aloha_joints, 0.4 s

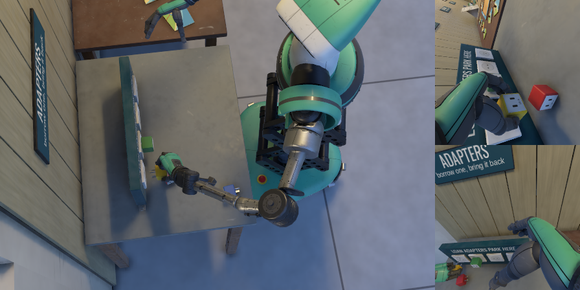R joints 60 48 -43 120 -117 62 -102, 490 -29 412, 3 74 -67, 100 -1 3, 96, tips 15 -12 123, 21 106 124, 4 106 125, -13 107 122, -28 104 102. L joints 74 81 -102 103 120 -19 -98, 470 330 107, 52 12 -84, -21 98 1, 41, tips 15 -17 124, 24 -72 125, 6 -72 126, -10 -43 56, -22 -42 51. Torso joints 332. Base. Camera 251 910 2073, 2 -33 -94, -99 -10 2
[1.292, 1.422, -1.788, 1.805, 2.093, -0.335, -1.707, 0.42, 0.015, -0.017, 0.124, 0.024, -0.072, 0.125, 0.006, -0.072, 0.126, -0.010, -0.043, 0.056, -0.022, -0.042, 0.051, 1.047, 0.829, -0.759, 2.093, -2.042, 1.083, -1.778, 1.00, 0.015, -0.012, 0.123, 0.021, 0.106, 0.124, 0.004, 0.106, 0.125, -0.013, 0.107, 0.122, -0.028, 0.104, 0.102, 0.332, 0.000, 0.000, 0.000]

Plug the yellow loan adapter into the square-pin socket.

[1.278, 1.402, -1.774, 1.777, 2.116, -0.319, -1.741, 0.27, 0.017, -0.039, 0.119, 0.023, -0.061, 0.122, 0.005, -0.060, 0.121, -0.010, -0.043, 0.055, -0.022, -0.042, 0.051, 1.047, 0.829, -0.759, 2.093, -2.042, 1.083, -1.778, 1.00, 0.015, -0.012, 0.123, 0.021, 0.106, 0.124, 0.004, 0.106, 0.125, -0.013, 0.107, 0.122, -0.028, 0.104, 0.102, 0.332, 0.000, 0.000, 0.000]
